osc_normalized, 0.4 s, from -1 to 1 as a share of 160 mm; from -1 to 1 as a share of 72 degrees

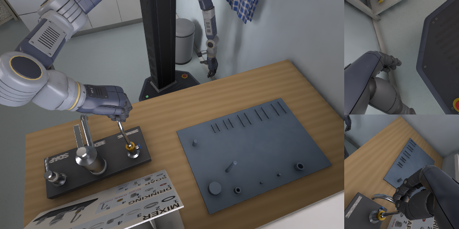R 471 -497 1057, 1 0 -100, 21 98 0, 0, tips 13 42 123, 23 52 125, 6 53 125, -10 40 63, -21 40 57. L 82 240 435, -49 0 -87, -87 0 49, 96, tips 15 12 123, 21 -106 124, 4 -106 125, -13 -107 122, -28 -104 102. Base. Camera 770 -523 1505, -41 28 -86, 57 82 0

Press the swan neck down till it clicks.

[-0.012, 0.009, 0.071, 0.000, 0.000, 0.000, 0.89, -0.006, -0.087, 0.017, 0.010, 0.070, 0.012, 0.002, 0.061, 0.011, 0.000, -0.001, 0.014, -0.002, 0.000, 0.013, 0.003, -0.003, 0.001, 0.000, 0.000, 0.000, -1.00, 0.000, 0.000, 0.000, 0.000, 0.000, 0.000, 0.000, 0.000, 0.000, 0.000, 0.000, 0.000, 0.000, 0.000, 0.000, 0.000, 0.000, 0.000]
